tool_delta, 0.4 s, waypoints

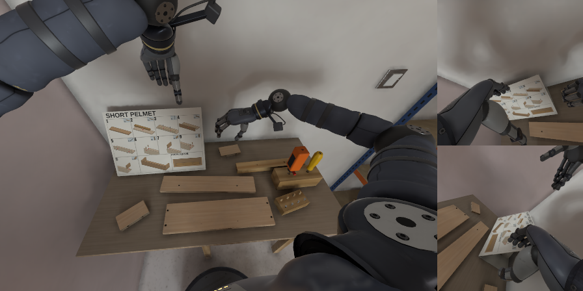R 38 425 461, -33 94 9, -94 -32 -8, 60, tips 14 9 125, 21 84 126, 4 85 125, -12 85 122, -27 87 110. L -124 207 411, 0 100 0, 41 0 -91, 96, tips 15 12 123, 21 -106 124, 4 -106 125, -13 -107 122, -28 -104 102. Base. Camera 1503, 0 72 69, 100 0 0

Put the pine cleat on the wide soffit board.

R502433514505511450501t500500500i500500500m500500500r500500500 L500500500 B500500500
